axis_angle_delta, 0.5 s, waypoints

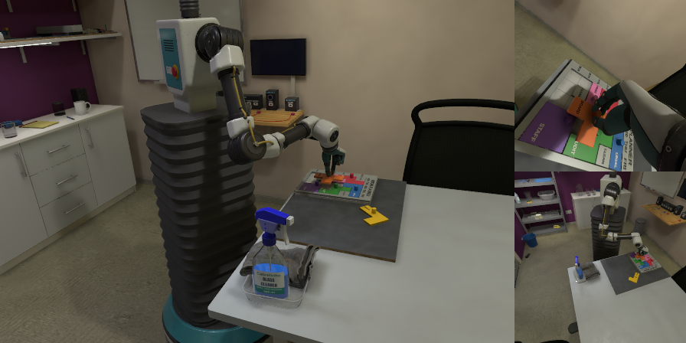R 375 -291 83, 0 1 -100, 87 49 0, 6, tips 15 34 124, 25 54 125, 6 56 125, -10 43 56, -22 42 51. Base. Camera -603 -1260 664, 51 77 -38, 82 -57 -5

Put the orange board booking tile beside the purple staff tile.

position: 1.1 1.2 -2.2; rotation: 0.02 0.01 1.00 4.7; gripper: 0.0; thumb: 0.2 1.1 -0.4; index: -0.2 -0.8 -0.3; middle: 0.0 -0.3 -0.1; ring: 0.0 0.0 0.0; little: 0.0 -0.1 0.1
base: 0.0 0.0 0.0
